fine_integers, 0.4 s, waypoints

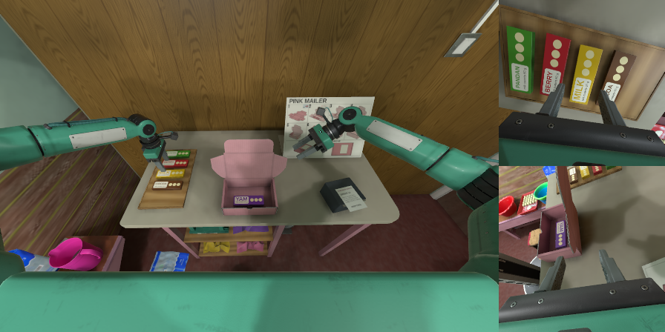R 607 -196 1035, -13 76 -63, 99 3 -16, 56. L 625 386 937, 0 0 -100, -100 -9 0, 56. Base. Head 0 50. Camera 133 0 1511, 64 0 -77, 0 -100 0
60714,-19556,103488,-16870,-16154,-6280,5614,62459,38560,93742,-23136,21243,7,5607,0,0,0,6,8713

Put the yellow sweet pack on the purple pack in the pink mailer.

60724,-19560,103476,-16859,-16144,-6288,5614,62214,37853,87029,-22771,21645,16,5607,10,0,0,12,8712
